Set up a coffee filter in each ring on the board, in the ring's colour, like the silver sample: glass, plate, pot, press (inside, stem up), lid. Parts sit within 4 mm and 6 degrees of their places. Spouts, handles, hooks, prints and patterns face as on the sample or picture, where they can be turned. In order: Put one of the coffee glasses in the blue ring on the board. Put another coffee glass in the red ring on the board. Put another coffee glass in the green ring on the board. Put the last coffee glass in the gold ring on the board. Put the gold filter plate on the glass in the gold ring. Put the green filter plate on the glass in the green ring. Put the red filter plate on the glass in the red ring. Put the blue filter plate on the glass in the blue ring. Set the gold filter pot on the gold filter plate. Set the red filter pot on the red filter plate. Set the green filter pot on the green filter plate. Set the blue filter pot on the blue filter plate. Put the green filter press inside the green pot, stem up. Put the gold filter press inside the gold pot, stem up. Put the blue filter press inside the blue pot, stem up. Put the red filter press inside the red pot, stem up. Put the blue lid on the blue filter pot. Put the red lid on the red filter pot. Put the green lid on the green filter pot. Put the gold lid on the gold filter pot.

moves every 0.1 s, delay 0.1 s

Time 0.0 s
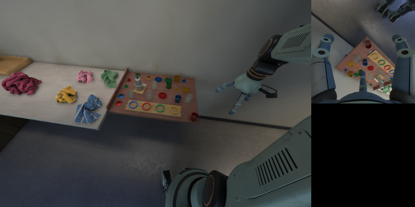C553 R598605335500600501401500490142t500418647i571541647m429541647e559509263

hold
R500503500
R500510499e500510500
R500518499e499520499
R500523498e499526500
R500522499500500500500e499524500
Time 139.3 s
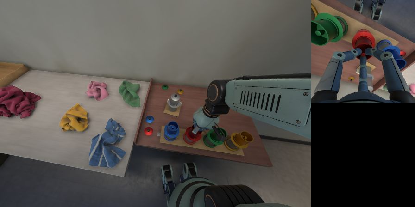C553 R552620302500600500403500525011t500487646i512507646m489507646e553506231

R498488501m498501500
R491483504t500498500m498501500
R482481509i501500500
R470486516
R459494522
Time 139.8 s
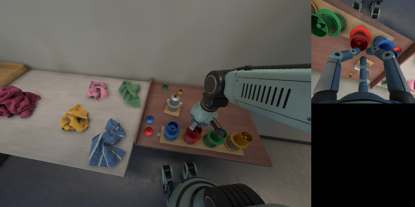C553 R546612305500600500403500525018t500483646i514508646m486508646e555506229

R454502525
R451507526
R451511526
R453513525
R454517525
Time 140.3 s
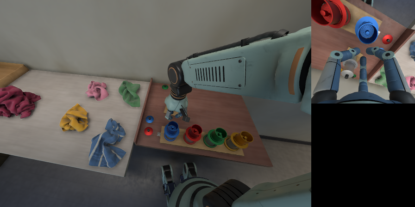C553 R520615318501600500403501524018t500483646i515508646m485509646e554507249

R454521525
R457527523
R461533521501499501500
R469539518
R477541514
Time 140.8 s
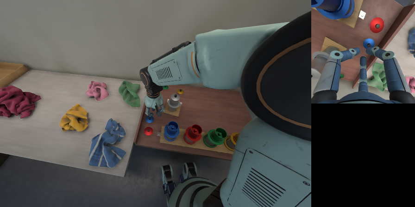C553 R497629330501600500403501524018t500483646i515508646m485509646e540515270

R486538508
R492533504
R497524502
R499515501
hold
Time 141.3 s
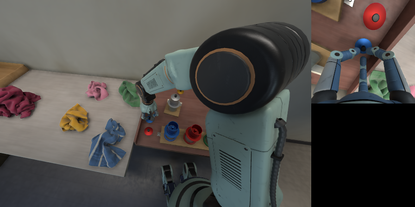C553 R491646333500600500403500524018t500483646i515508646m485509646e531523282

R501502500
hold
hold
hold
R500504500t500498500i502501500m498501500
R500509500
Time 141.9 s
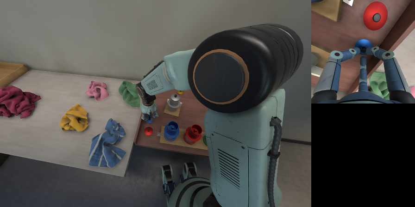C553 R491647333500600500403500524018t500483646i515508646m485509646e530524283

R500511500
R500510500
R501506500
hold
hold
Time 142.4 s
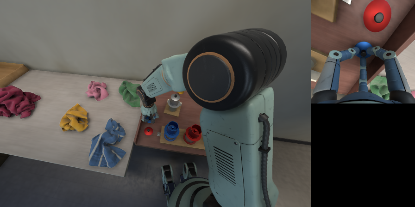C553 R492652333500600500403500524022t500481646i516509646m484510646e529526285

R499500500
hold
hold
R500501500t500504500i496498500m503498500
hold
R500501500t500504500m503498500
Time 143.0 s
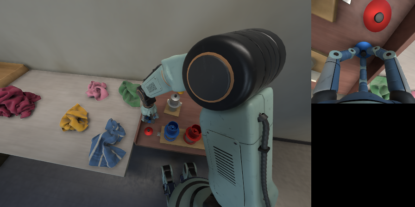C553 R491652333500600500403500524021t500482646i516509646m484509646e528526286

Rt500504500i496498500m503498500
Rt500504500i496498500m503498500
Rt500500499i499500500m501500500
Rt500503498i496497497m504497497
Rt500506497i492495495m509495495
R500499500t500508496i490494494m510494494
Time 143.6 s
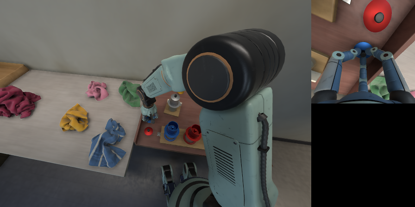C553 R491652333500600500403500524013t500486646i512507647m487507646e528526286

R501495500
R501489500
R501480499t500507497
R502471498
R505463496
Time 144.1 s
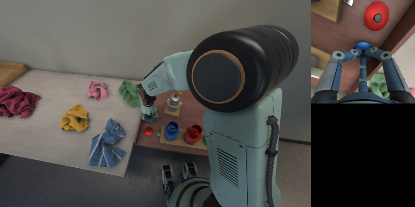C553 R492647333500600500403500524011t500487646i512506646m488507646e530524283

R508458493
R513456488
R519457483
R524462478
R528467475
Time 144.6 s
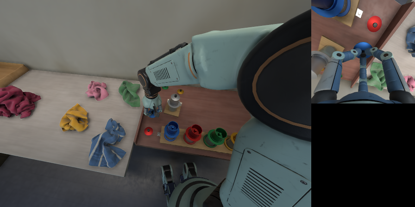C553 R497625328500600501403500524011t500487646i512506646m488507646e541514269

R531471472
R533475471
R534480471
R531487472
R525500477
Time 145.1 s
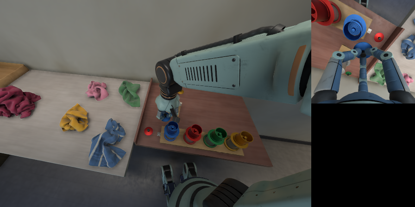C553 R514610314499600501403499524011t500487646i512506646m488507646e555507247

R517511485
R509514493
R504512497
hold
R500502500
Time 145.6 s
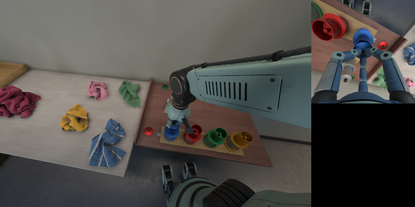C553 R523613306500600500403500524011t500487646i512506646m488507646e559506239

hold
hold
hold
R500503499
R499506499
R499507500
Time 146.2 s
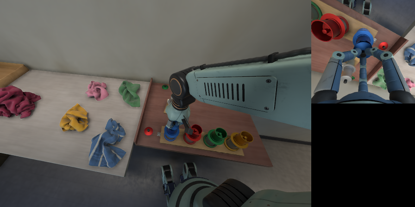C553 R523614306500600500403500524011t500487646i512506646m488507646e558506240

R500507500
R500506500
R500504500
R500502500
hold
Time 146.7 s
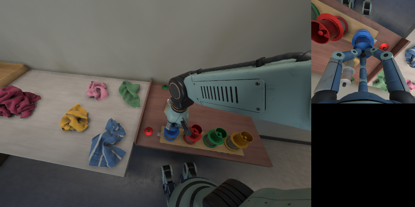C553 R522617306500600500403500524011t500487646i511506646m488507646e557506242

hold
Rt500504499i495498498m505498498
R500500500t500501500i499500500m501500500
Rt500498500i502501500m498501500
R500500500t500496500i504502500m496502500
R500496500t500489500i510505500m491505500
R499489500t500489500i510506500m491505500
R496482500
R490478502
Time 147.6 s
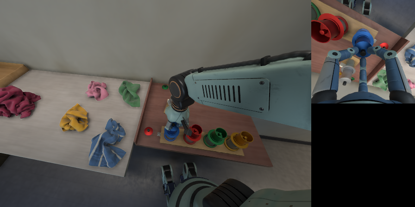C553 R522615306500600500403500524030t500477646i520511646m480511646e558506240

R477483505i501501501m499501501
R464491509
R457503510
R457513510
R462524508
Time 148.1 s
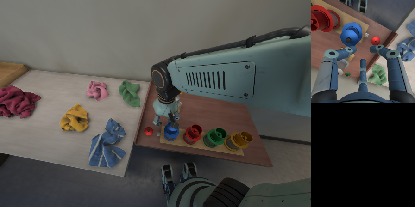C553 R508609309501600500403500524037t500474646i523513647m477513647e556507247

R469534507
R476542506
R483545504
R490545502
R494543501
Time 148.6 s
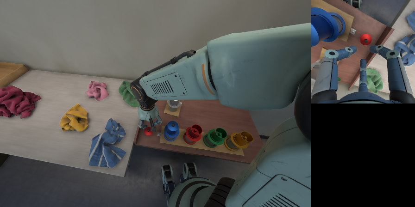C553 R492627312501600500403501524037t500474646i523513647m477513647e542512263

R497536501
R499529501
R500520500
R500513500
R500506500
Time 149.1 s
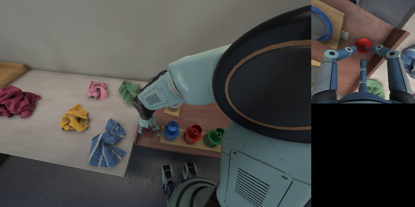C553 R491645312500600500403500524037t500474646i523513647m477513647e533517273

hold
hold
R500500500
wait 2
R500503500t500504501i495497500m505497500
R499506500
R499509500t500505500i495497500m505497500
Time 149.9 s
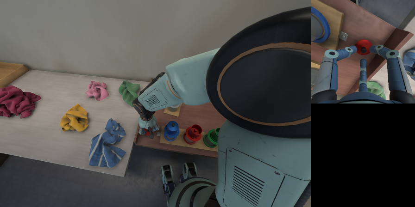C553 R490647313500600500403500524035t500474647i522513647m478513647e532518274

R500510500t500506500i495497500m505497500
R500508500t500506500i495497500m505497500
R500505500t500506500i495497500m505497500
Rt500506500i495497500m505497500
Rt500506500i495497500m505497500
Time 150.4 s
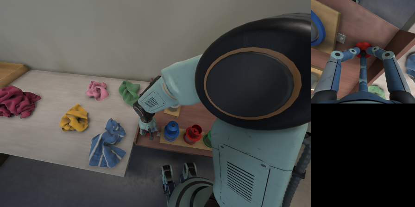C553 R490652312500600500403500524017t500483647i514508647m486508647e530520276

Ri494497499m503498499
Rt500503498i495497497m505497497
Rt500506496i492495495m509495495
Rt500510494i488493492m513493492
hold
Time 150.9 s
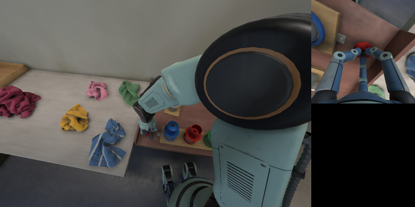C553 R490652312500600500403500524012t500486647i512507647m488507647e530520276

Rm512493493
R500499500t500509496
R500494500
R500488500
R501478500
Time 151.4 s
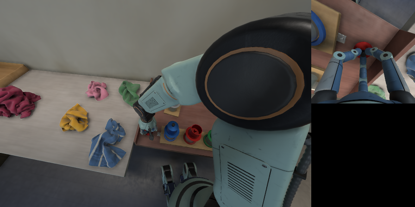C553 R490651312500600500403500524011t500487647i512507647m488507647e531519276

R501469500
R503459499
R505452498
R509448498
R513446498
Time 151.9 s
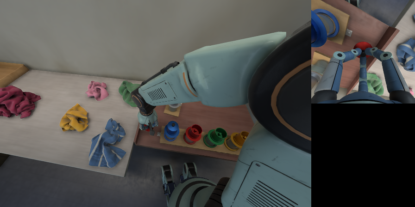C553 R492632312500600500403500524011t500487647i512507647m488507647e540513266

R519450496
R526453495
R536461493
R544471492
R549486491
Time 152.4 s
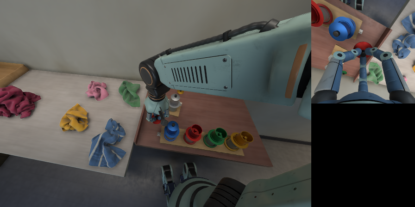C553 R504605310499600501403499524011t500487647i512507647m488507647e555507248

R553498490
R555507490
R554511491
R550514491
R547516491499500499500
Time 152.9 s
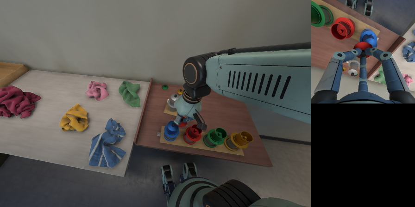C553 R532604305499600501403499524011t500487647i512507647m488507647e560506230

R538517493
R529517496
R519515497
R509511498
R503506499
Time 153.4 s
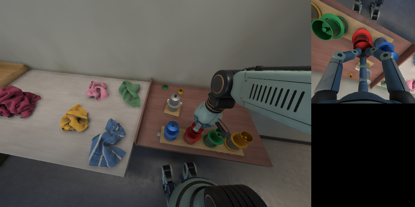C553 R551612302499600500403499524011t500487647i512507647m488507647e553506226

hold
R501501500
hold
R500500500
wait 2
R499503501
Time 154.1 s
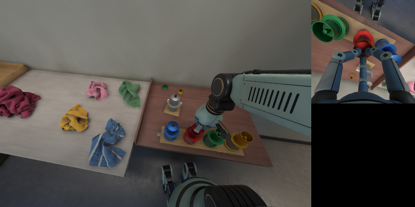C553 R552614302500600500403500524011t500487647i512507647m488507647e553506227

R498506502
R498507501
R499506500
R500505500
R500504500
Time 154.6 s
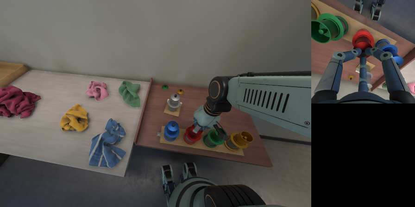C553 R551616302500600500403500524011t500487647i512507647m488507647e553506229

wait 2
R500501500t500505497i494497497m506497497
Rt500499500i499500500m501500500
R500500501t500498500i502501500m498501500
R500499501t500496500i504502500m496502500
R500495500t500490500i509505500m491505500
R500489502500499500500t500489500i510506500m490506500
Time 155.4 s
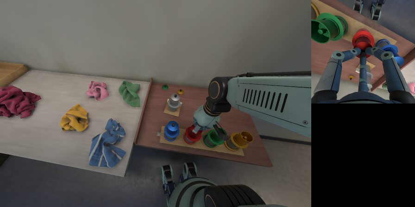C553 R551617302500600500403500524016t500484647i514508647m486508647e553506229

R497484510500498500500
R494481520501498500500i504502500
R491484533501497500500i501501500m499501500
R489489543500496500500
R487494549500496500500
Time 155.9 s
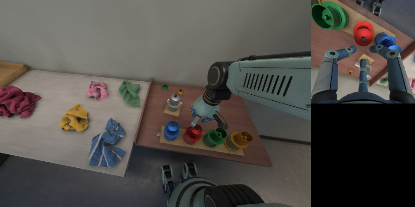C553 R549609309500600501402500521037t500473647i523513647m477513647e554506233

R486497552501497500500
R485499553501497500500
R485501552501496500500
R486502552501496500500
R486503552501496500500
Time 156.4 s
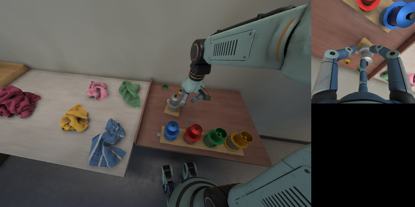C553 R541607339500600500401500513038t500473647i523513647m477513647e551509259

R486504552502496501500
R486505552502496501500
R486507552501497500500
R486509552501497500500
R486512551501496500500
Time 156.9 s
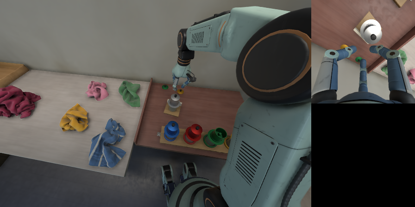C553 R533610367500600501400500506038t500473647i523513647m477513647e547521284

R487515549502496500500
R487519548502496500500
R487523547501496500500
R488530544501497501500
R489536540502497501500
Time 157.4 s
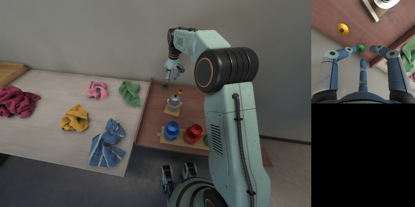C553 R525619394500600502400500499038t500473647i523513647m477513647e541543308

R492539531502496500500
R494541523501496500500
R496538515501497500500
R498532509501497500500
R499522504501497500500
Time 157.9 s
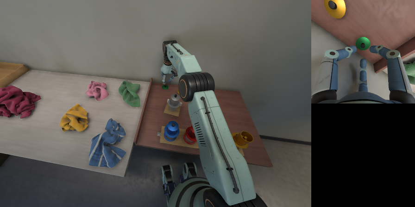C553 R521640409500600502400500492038t500473647i523513647m477513647e538571322

R500514501
R500507501
hold
R500500500
hold
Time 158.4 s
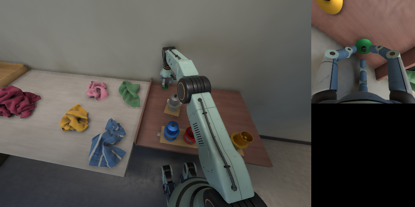C553 R521647410500600503401500490038t500473647i523513647m477513647e537575323

hold
hold
R499503500t500506500i495497500m504497500
R499507499
R500511499t500506500i495497500m504497500
R500511500t500506500i495497500m505498500
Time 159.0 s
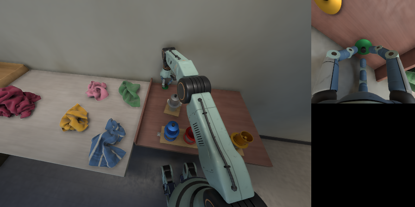C553 R521648410500600503401500490030t500477647i520512647m479512647e537575323

R500509500t500506500i495497500m505498500
R500506500t500506500i495497500m505498500
R500503500t500506500i495497500m505497500
Rt500506500i495497500m505497500
Ri495497500m502498500
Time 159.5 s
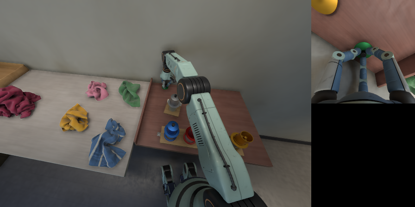C553 R521652410500600503401500490014t500486647i513508647m486508647e537576323

Rt500503498i497498498m503498498
Rt500506496i493496495m508495495
Rt500509495i489494493m512493493
Rt500510495i488493493m512493493
hold
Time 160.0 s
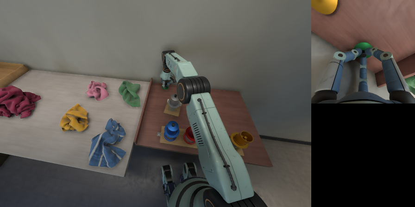C553 R521652410500600503401500490011t500488647i512507647m487508647e537576323

R500499500
R500495500
R502490498
R508484491
R514481484
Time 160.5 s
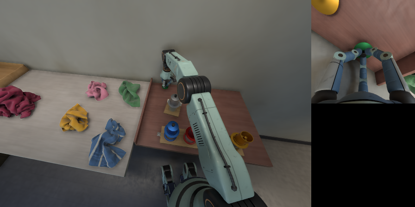C553 R521650409500600503401500490011t500488647i511507647m487507646e538574323

R521479475
R527479469
R531479465
R531481463
R532483462
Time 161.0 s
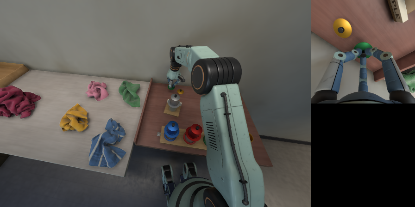C553 R533639396500600504400500490011t500488647i511507647m487507646e544548312

R532484462499499500500
R531484462
R530484460
R528484459
R527484458
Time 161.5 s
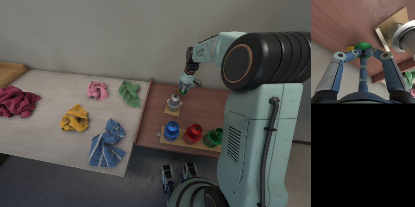C553 R550630375499600504401500489011t500488647i511507647m487507646e552528294

R525484458
R523484457
R521484456
R520483455
R518484455
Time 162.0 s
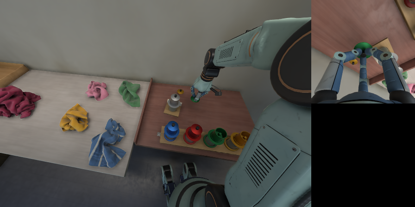C553 R564621351500600504401500489011t500488647i511507647m487507646e555515273

R516484454
R514484453
R513484453499500500500
R512486453
R512488452
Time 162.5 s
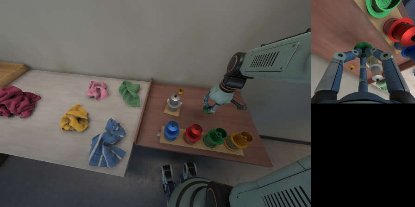C553 R573612326500600504401500489011t500488647i511507647m487507646e552507249

R512492452
R511497457
R509504465
R507510474
R504513486
